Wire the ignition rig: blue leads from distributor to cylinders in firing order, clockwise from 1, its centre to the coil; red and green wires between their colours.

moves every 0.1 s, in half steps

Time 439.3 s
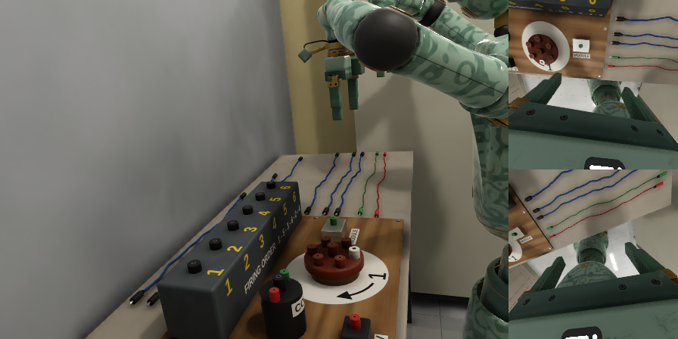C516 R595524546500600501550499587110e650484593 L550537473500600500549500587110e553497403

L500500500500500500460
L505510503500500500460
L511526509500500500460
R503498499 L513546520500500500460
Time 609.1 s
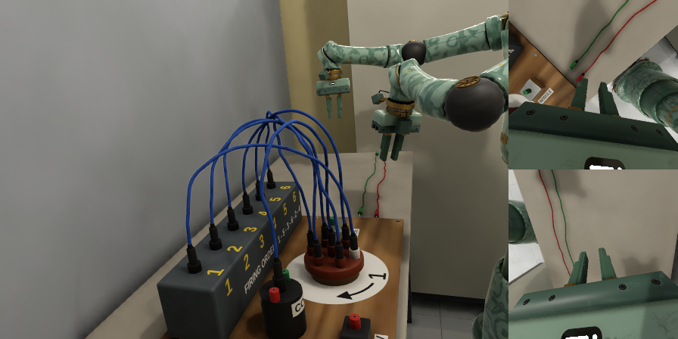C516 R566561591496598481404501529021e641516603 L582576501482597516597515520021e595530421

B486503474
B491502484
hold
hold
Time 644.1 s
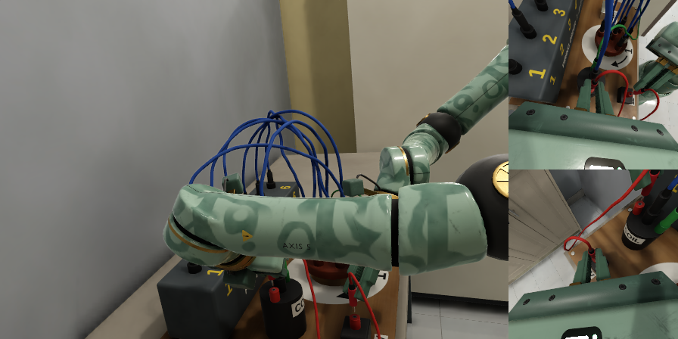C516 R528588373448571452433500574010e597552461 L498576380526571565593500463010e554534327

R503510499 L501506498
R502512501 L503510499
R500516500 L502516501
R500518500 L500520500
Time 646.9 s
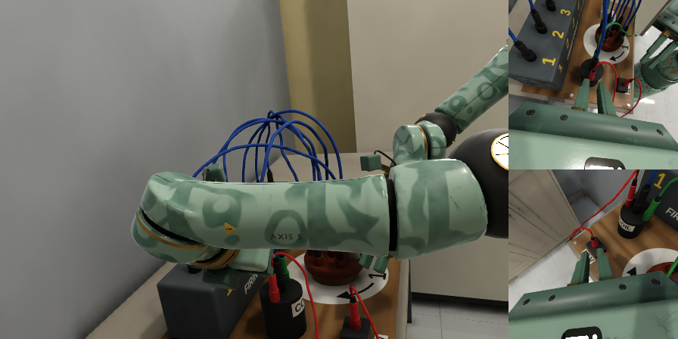C516 R537581380447570452433501574015e600553473 L495569370526571565593499463015e552527326

R558434540 L491426444
R557436537 L494428446
R552442534 L496438450
R544450528 L499450457
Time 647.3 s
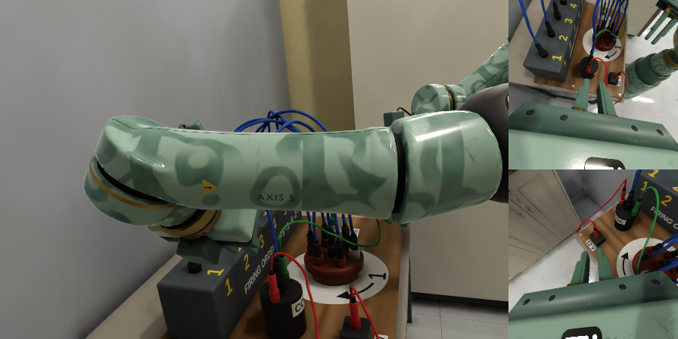C516 R550566390447570452433501574015e601552482 L493552357526571565593500463015e550518322

R532464521 L502464468
R521476511 L502478478
R511486505 L502490489
hold
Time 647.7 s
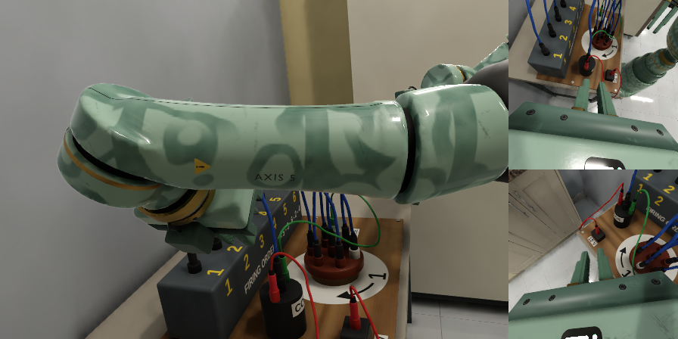C516 R555560393448570452433501574015e601550485 L493547352526571565593500463015e550514320

R500500500502500501500
R500500500
hold
hold
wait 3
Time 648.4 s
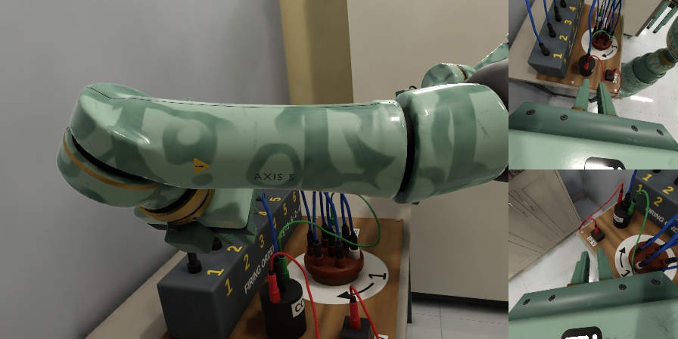C516 R555560393447570453433500574015e600549485 L493547352526571565593499463015e550514321

L503498499
hold
hold
hold
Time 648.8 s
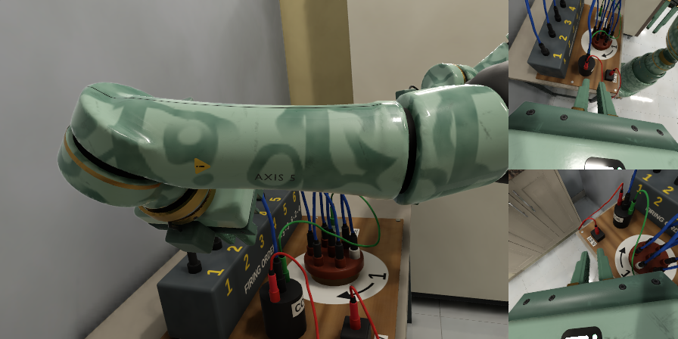C516 R555560393447570453433500574015e600549485 L493547352526571565593499463015e551514320

hold
hold
hold
hold
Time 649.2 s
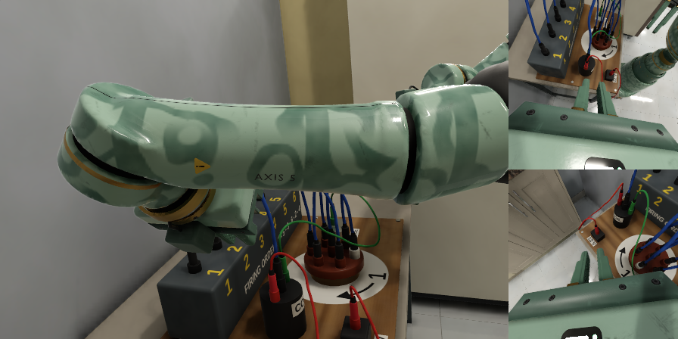C516 R555560393447570453433500574015e600549485 L493547352526571565593499463015e551514320

done
